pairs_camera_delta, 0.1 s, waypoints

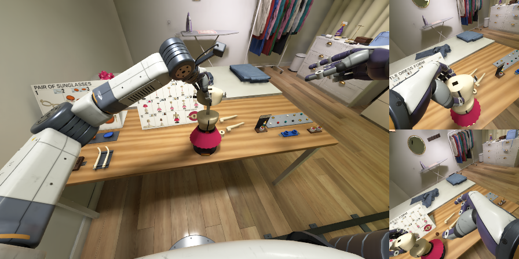R 340 -168 373, -66 5 75, 60 -57 56, 57, tips 15 -2 125, 15 96 126, 6 44 74, -10 40 66, -21 39 60. L 57 -144 514, 42 57 70, -4 78 -62, 59, tips 15 -8 125, 21 -81 125, 4 -82 125, -13 -79 122, -28 -80 109. Base. Head -8 46. Camera 612, 0 -70 -72

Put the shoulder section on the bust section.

R: position x=+0 y=+0 z=+0 grip=+1 middle middle_x=+0 middle_y=+0 middle_z=+0 ring ring_x=+0 ring_y=+0 ring_z=+0 little little_x=+0 little_y=+0 little_z=+0 | L: position x=+0 y=+8 z=+9 rotation rx=+0.0 ry=+0.2 rz=+0.1 grip=-15 thumb thumb_x=+2 thumb_y=-29 thumb_z=-5 index index_x=-1 index_y=+18 index_z=-3 middle middle_x=+0 middle_y=+11 middle_z=-2 ring ring_x=+0 ring_y=+5 ring_z=-1 little little_x=+0 little_y=+4 little_z=+0 | base forward=+0 left=-1 turn_left=+0.0 | head pan=+0.3 tilt=-0.1
